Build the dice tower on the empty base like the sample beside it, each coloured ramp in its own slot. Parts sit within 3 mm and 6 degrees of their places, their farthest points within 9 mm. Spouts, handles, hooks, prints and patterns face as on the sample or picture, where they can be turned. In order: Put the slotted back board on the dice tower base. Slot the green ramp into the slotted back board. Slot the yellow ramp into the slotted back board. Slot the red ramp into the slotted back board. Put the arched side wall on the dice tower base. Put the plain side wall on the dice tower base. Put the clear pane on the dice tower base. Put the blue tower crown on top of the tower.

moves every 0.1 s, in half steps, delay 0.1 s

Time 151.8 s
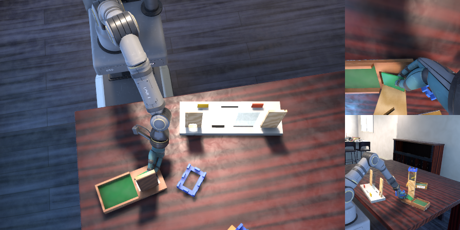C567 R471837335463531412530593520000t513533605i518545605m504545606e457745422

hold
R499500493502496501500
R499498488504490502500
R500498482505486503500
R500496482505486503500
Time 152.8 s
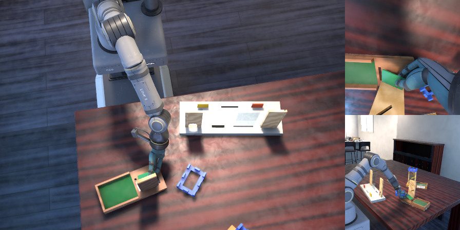C567 R472836334470534411527593526000t513533605i518545605m503545606e454745420

R494502490499492497500t501518492i499490495m500492495
R491504491497486496500t502521491i498488495m501491495
R489504490495480496500m501491495
R489504490495480496500i499488495
R489504490496486500500i500487494m500490495
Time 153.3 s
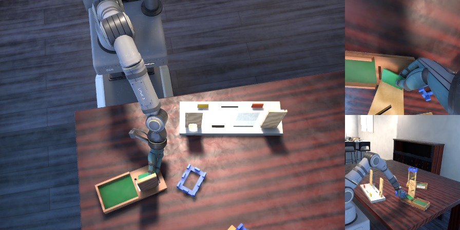C567 R472836334478533408527593526000t513534604i517545605m504544606e453744421

hold
R492506489499496497500
R493502492502498492500
R491500491
hold
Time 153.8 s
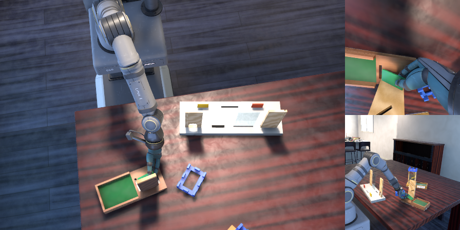C567 R472837333482533407528592527000t513533604i518545605m504544606e451743421

R493500492498500504500
R494500493497500507500
hold
R496498494499500502500
R494500493501502498500
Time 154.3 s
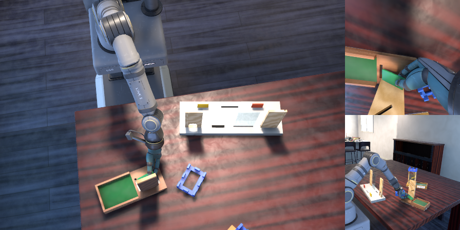C567 R472836333482531407526593526000t513533604i518545605m504544606e453743421

R495502491
hold
R496502489
hold
R497502488
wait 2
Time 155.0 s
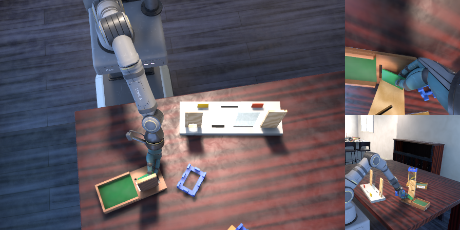C567 R472836333481532407527593526000t513533604i518545605m504544606e452744420

hold
R496500494504502491500t501516494i499491497m500492496
R497498501506502483500t500506498i500497499m500497499
R496498503509504476500t500499500i500501500m500501500
R497496501510504474500t500499500m500501500
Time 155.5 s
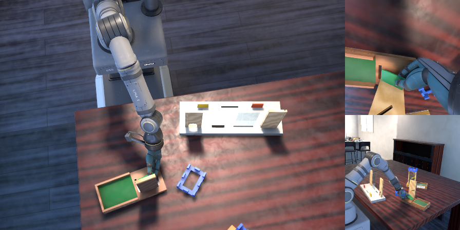C567 R472837332482535408533590528001t513532605i518546605m504545607e449744420

R498496499508504479500t500498499i500502499m500502499
Rm500502499
R500498500t500495500i500505500m500506499
Rt500496500
hold
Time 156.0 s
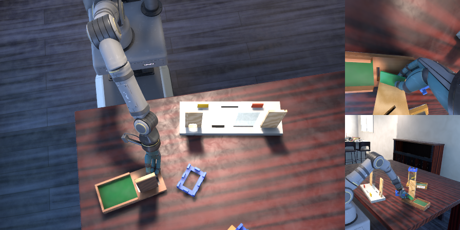C567 R472836332484540410541586530011t513528604i518551605m504551606e443744419

Rt500499500i500501500m499501499
hold
hold
hold
R499500502
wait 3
R497494521m500499500
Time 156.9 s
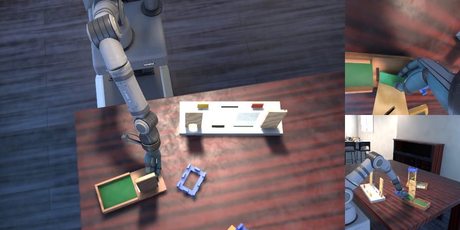C567 R472836332484540410541586530013t513527604i518552605m503552605e443743419

R494488541
R494480564499504497500
R497476578497512496500t500497500i500503500m500504500
R504470590494524493500
R511466598494536489500
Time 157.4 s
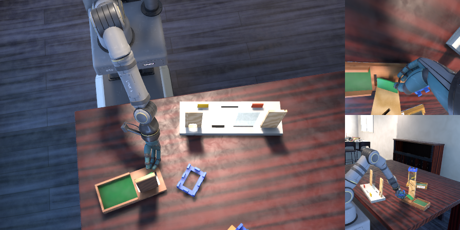C567 R471834342482539410543586528015t513526604i518553605m503553605e447738425

R516462598492544485500
R516462594491550482500e590474620
R516466587487550481500e580486617
R519468582484550482500e565492610
R519470577484550482500e546496599
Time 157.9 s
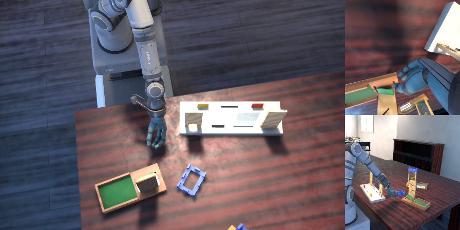C567 R474827362458536417558581506018t513524604i518555605m503556605e467730450

R519474573484550482500e532498586
R520478569483550481500e522500575
R522482566483548481500
R524484562482548483500
R524488558482546483500
